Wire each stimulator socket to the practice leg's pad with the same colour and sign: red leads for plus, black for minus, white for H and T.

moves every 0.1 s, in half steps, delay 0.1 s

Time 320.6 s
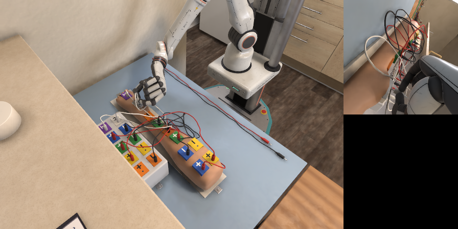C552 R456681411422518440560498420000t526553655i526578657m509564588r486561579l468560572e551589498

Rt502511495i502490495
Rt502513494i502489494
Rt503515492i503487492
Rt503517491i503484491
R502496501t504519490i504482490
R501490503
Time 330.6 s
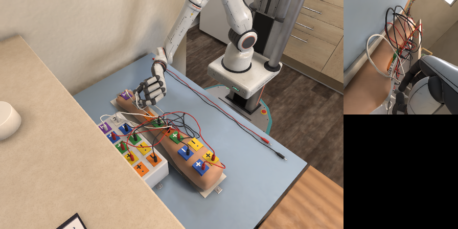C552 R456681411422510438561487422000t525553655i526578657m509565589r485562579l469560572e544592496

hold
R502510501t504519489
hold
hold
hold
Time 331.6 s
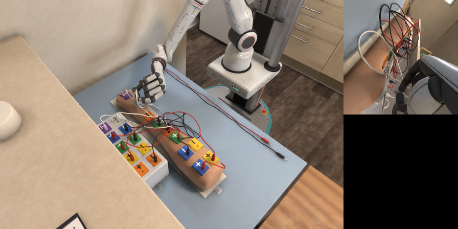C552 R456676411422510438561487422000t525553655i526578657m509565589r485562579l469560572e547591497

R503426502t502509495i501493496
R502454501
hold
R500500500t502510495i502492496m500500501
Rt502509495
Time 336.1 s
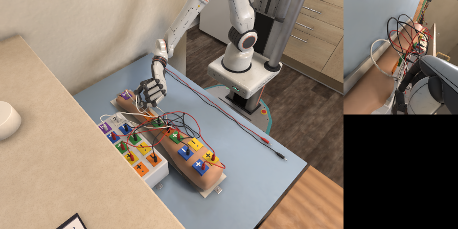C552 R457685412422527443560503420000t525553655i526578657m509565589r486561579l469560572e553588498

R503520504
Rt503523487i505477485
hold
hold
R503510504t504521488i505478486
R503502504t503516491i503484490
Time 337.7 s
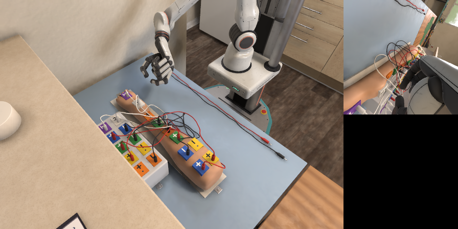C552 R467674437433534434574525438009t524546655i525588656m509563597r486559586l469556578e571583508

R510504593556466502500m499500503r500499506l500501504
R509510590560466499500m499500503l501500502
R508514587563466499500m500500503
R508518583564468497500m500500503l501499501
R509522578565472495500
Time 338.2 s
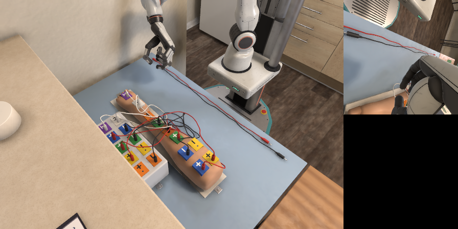C552 R471677462454565439586548485008t524546655i525588657m509563602r486557593l469556583e570583508

R507526573567474492500m500499502
R506530567566474489500m500499502
R503538559567472487500
R505546553567472487500
R502550540565472486500
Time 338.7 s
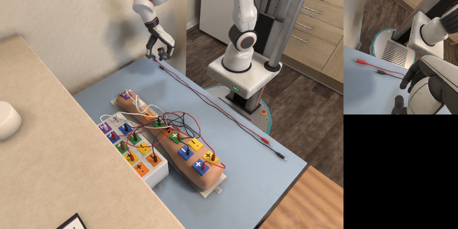C552 R474687483472593476586536535008t525546655i525588657m509562605r486557593l470555584e562585504

R504552530561472486500
R503558520550476489500
R501556510536482493500
R502534505521488496500
hold
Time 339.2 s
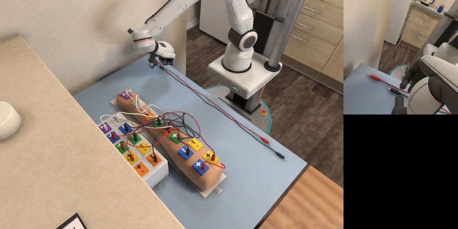C552 R476702493483597516576502565008t525546655i525588657m509561605r486557593l470555584e548591493

R502498501502500501500
R502498501
R503502504
R511518518499498502500
R517534530
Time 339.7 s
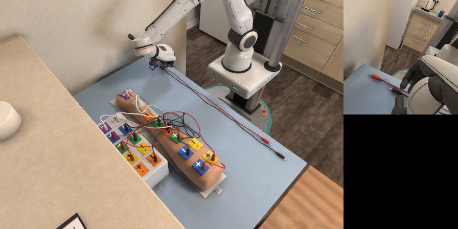C552 R476703493483596520575499566008t525546655i525588657m509561605r486557593l470555584e546592492

R516536525498498499500
R508530509
R497520496
R490514490
R485506487
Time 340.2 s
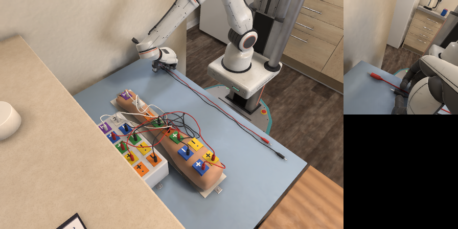C552 R478712497483597519574500567008t525546655i525588657m509561605r486557593l470555584e545592493

R486504488
R496502495
R503504502
R504504505
R503506502
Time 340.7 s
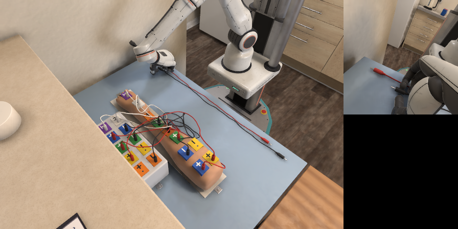C552 R476713495483597519574500567008t525546655i525588657m509561605r486557593l470555584e543594491

hold
hold
Rt499502500i500498500
Rt499504500i500496500
hold
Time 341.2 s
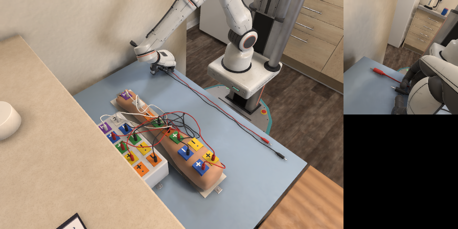C552 R476714495483597519574500567007t525546654i525588656m509561605r486557593l470555584e543594491

Rt500503501i500496501
Rt500502501i500496501
Rt500502501i501496501
Rt500503500i501495500
Rt500503500i501495500
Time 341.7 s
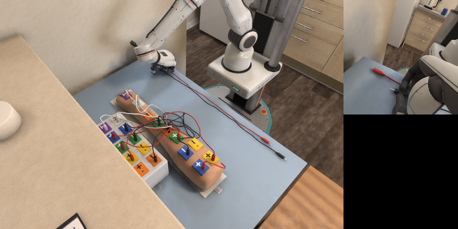C552 R476714495483597519574500567000t525551654i526582657m509561605r486557593l470555584e543594491

Rt500500499i500498499
Rt500504498i500495497m500500497r500500498l500500498
Rt500509496i501491495m500499495r500500496l501500496
Rt501510496i502490495r500500496l501501496
Rm500500495r500500496l501501496
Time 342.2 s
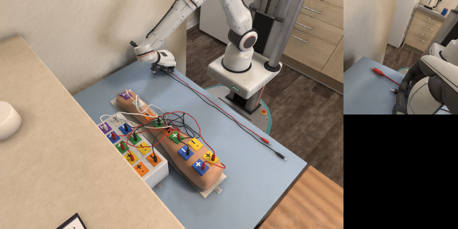C552 R476714495483597519574500567000t525552653i526579656m509561603r486557591l470556582e543594491

Rm500500495r500500496l501501497
Rm500500496r500501496l501501497
Rm500500496r500501496l500501497
Rm500500496r500501496l500501497
R501498498t501511495i502489494m500500496r500501496l500501497
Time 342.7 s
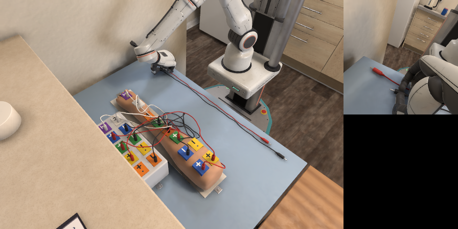C552 R476714495483597519574500567000t525553653i527579656m509561596r486558585l470557576e543594491

R507470479499500502500t502517492i503484491m500501497
R511440456495502504500t502516493m500501497r499501497l500501498
R510424441474510509500t501513494i499487494m500502498r499502498
R507428435453518515500t502515492i496487493m500502498l500501499
R504428429442520518500t503517491i497485491r500502499
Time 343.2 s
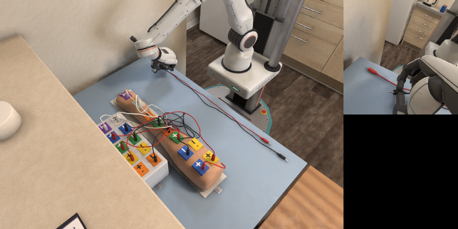C552 R477704487480597512576507565000t523553654i532577656m509562590r486559580l469559573e549591493

R503432421440520517500t503518491i502483490
R501432413437520517500
R500436410438518516500
R497438407439516514500
R497444404441516511500
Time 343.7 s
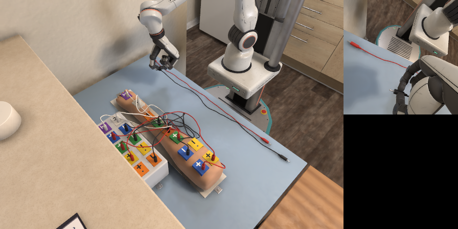C552 R477685462463587467581548534000t524553654i529578656m509564589r486561580l469560572e568584503

R496446401443516507500
R495450399444516505500
R494454396445516504500
R495458394449516501500
R495460391450516499500
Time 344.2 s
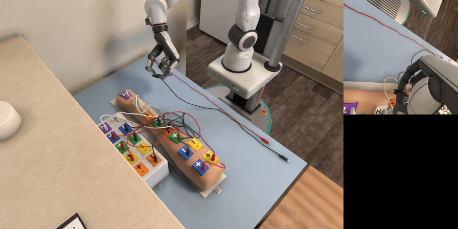C552 R474670433450560438580559493000t524553654i529578656m509564589r486561580l469560572e575582506

R494464389452516496500
R492466388454516492500
R491470385457518492500
R491474385459518491500
R493478381461518487500
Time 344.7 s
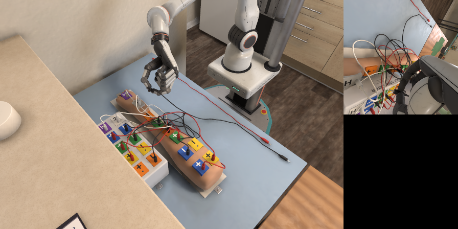C552 R472660401441536428579544457000t524553654i529578656m509564589r486561580l469560572e571583503

R493482381463518484500
R492486380466520483500
R492494380469520482500
R493502381472520480500
R493516398479518481500
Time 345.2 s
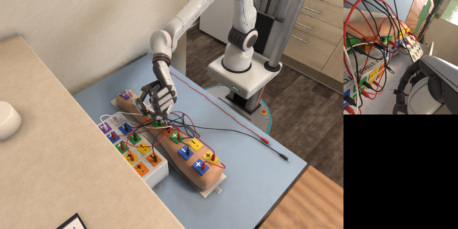C552 R469655368432525431573515433000t524553654i529578656m509564589r486561580l469560572e562587491

R495524419486514485500
R498520455491508492500
Rt503519490i501482489
R501500503
Rt503516492i501485492m500500499r499501499
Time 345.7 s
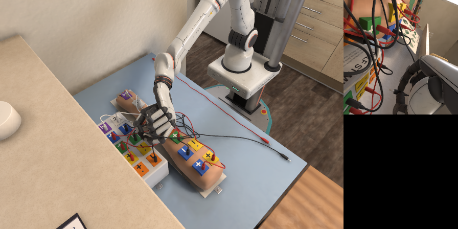C552 R467660351427526436566500425000t524553654i528578656m509564589r486561580l469560572e556591481

R499500502t502511495i502489495m500501498r499501498l500500499
Rt502509496i501491496
Rm500500501r500500499
Rm500499501
hold
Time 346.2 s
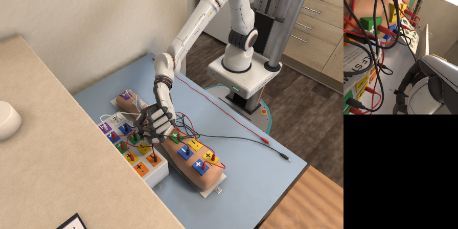C552 R467660351428526436566500425000t524553655i526578657m509565588r485561578l468560571e556591481

R501514507497500498500
R500552516492500493500
R498576520493500492500t502511495i502489494r500500501l501500501
R499568513496500495500t502514494i503487493m500500501
R502544505
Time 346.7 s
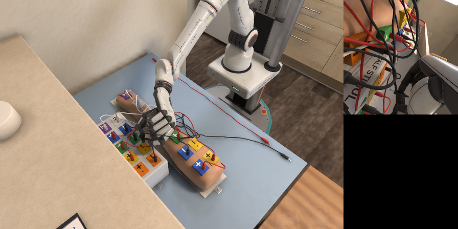C552 R467670353429527435566494425000t524553655i526578657m509564588r486561579l468560571e552593479

R501524503t502510496i502491495m500501500r500501499
R499512497t502511495i501489494
R500504491t502513493i501487492
R500500488t503515492i502485491m500499500
R499498493t503517491i503483490r499500500
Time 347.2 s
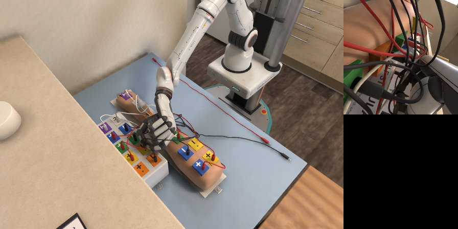C552 R468676353429527435566494425000t523553655i526578657m509565589r486562579l469560572e550595476

Rt504519490i504482489
Rt503520489i503481488
hold
hold
hold
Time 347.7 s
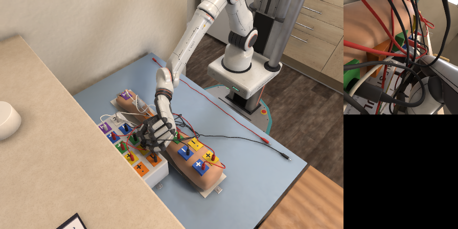C552 R467676352429527435566494425000t523553655i526578657m509564589r485561579l468560572e550596476

hold
R501500503493500501500
R500504504490500501500
R498508503493500501500
R498508503
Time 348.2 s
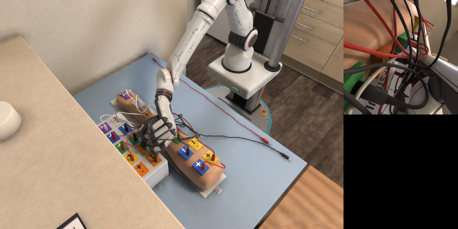C552 R468677352429524434566492425000t523553655i526578657m509564589r485561579l468560572e549596475

hold
hold
hold
hold
hold
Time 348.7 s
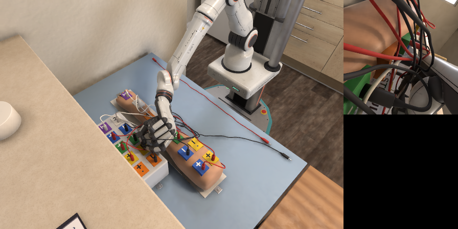C552 R467678352428524434565491425000t523553655i526578657m509564589r485561579l468560572e549597475

hold
hold
hold
hold
R499504502
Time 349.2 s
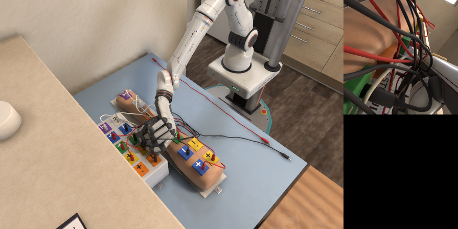C552 R467678352428524434565491425000t523553655i526578657m509564589r485561579l468560572e549597475

R499506502
hold
hold
hold
R500506500t505523487i505478485
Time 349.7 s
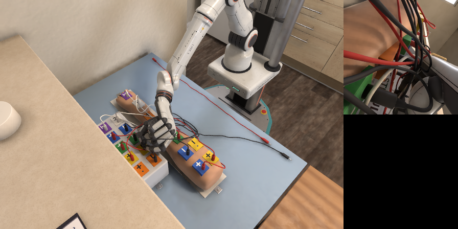C552 R467678352428524434565490425000t523553655i526578657m509564589r485561579l468560572e548597475

Rt505524487i505477485
R499510502
R499514502
R499518502t505524486
R499518502
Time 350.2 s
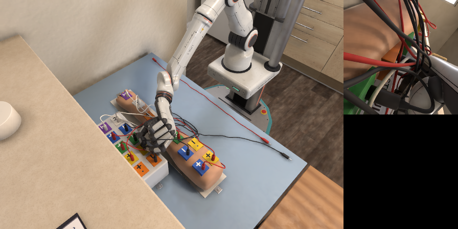C552 R467679352428524434565490425000t523554655i526578657m509564589r485561579l468560572e548597475

R501518503
R501522503
R501526503
R501528503
hold
